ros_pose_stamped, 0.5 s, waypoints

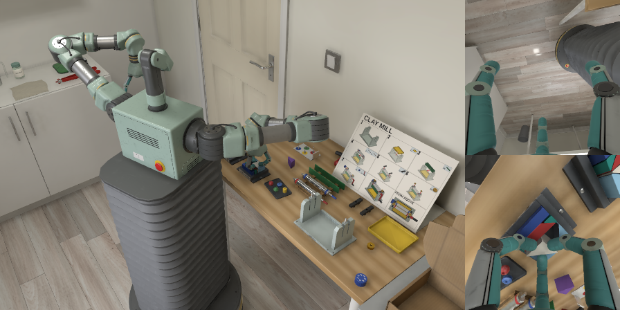R 376 -172 43, 11 9 -99, 99 -8 10, 20, tips 0 -18 133, 15 8 133, -16 9 133. L 277 358 304, 0 0 -100, 0 -100 0, 142, tips 0 82 147, 71 -41 147, -71 -41 147. Base. Camera -839 -939 1187, 64 47 -60, 57 -82 -4
right_pose: {position: {x: 0.3758, y: -0.1722, z: 0.0435}, orientation: {x: 0.732, y: 0.677, z: 0.071, w: 0.005}}
right_gripper: {position: 0.0202}
right_thumb: {thumb_x: 0.0000, thumb_y: -0.0183, thumb_z: 0.1326}
right_index: {index_x: 0.0153, index_y: 0.0084, index_z: 0.1328}
right_middle: {middle_x: -0.0163, middle_y: 0.0088, middle_z: 0.1330}
left_pose: {position: {x: 0.2774, y: 0.3581, z: 0.3037}, orientation: {x: 1.000, y: 0.000, z: -0.001, w: 0.001}}
left_gripper: {position: 0.1421}
left_thumb: {thumb_x: 0.0000, thumb_y: 0.0820, thumb_z: 0.1466}
left_index: {index_x: 0.0711, index_y: -0.0410, index_z: 0.1465}
left_middle: {middle_x: -0.0711, middle_y: -0.0410, middle_z: 0.1465}
base: {forward: 0.0000, left: 0.0000, turn_left: 0.000}

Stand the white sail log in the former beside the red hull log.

right_pose: {position: {x: 0.3766, y: -0.1720, z: 0.0487}, orientation: {x: 0.737, y: 0.672, z: 0.071, w: 0.005}}
right_gripper: {position: 0.0259}
right_thumb: {thumb_x: 0.0000, thumb_y: -0.0223, thumb_z: 0.1331}
right_index: {index_x: 0.0171, index_y: 0.0091, index_z: 0.1327}
right_middle: {middle_x: -0.0181, middle_y: 0.0096, middle_z: 0.1329}
left_pose: {position: {x: 0.2776, y: 0.3580, z: 0.3037}, orientation: {x: 1.000, y: 0.000, z: 0.000, w: 0.001}}
base: {forward: -0.0001, left: 0.0000, turn_left: 0.000}
